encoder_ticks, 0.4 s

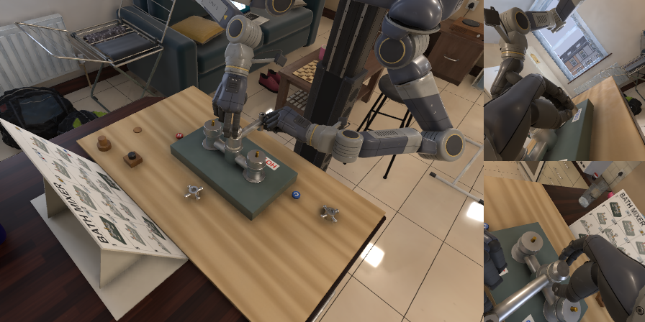R joints 28 102 -97 107 67 -57 59, 468 -4 174, 1 0 -100, 86 51 1, 40, tips 14 19 125, 24 74 125, 6 74 125, -10 42 58, -22 41 52. L joints 87 43 -110 112 117 -49 -79, 345 27 125, 13 -70 -70, -12 69 -71, 0, tips 15 -42 124, 24 -52 125, 6 -50 125, -10 -41 61, -22 -40 55. Torso joints 650. Base. Camera 938 414 713, -53 -43 -73, -68 73 7
2372,3205,950,3269,2814,1398,2716,40,14,19,125,24,74,125,6,74,125,-10,42,58,-22,41,52,3041,2542,800,3327,3379,1490,1150,0,15,-42,124,24,-52,125,6,-50,125,-10,-41,61,-22,-40,55,650,0,0,2048

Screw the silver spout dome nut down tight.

2431,3127,996,3161,3132,1493,2040,41,15,19,125,24,74,125,6,75,125,-10,39,63,-21,39,58,3041,2541,799,3325,3379,1489,1148,0,15,-46,123,22,-50,124,6,-48,124,-10,-41,61,-21,-40,55,651,0,0,2048
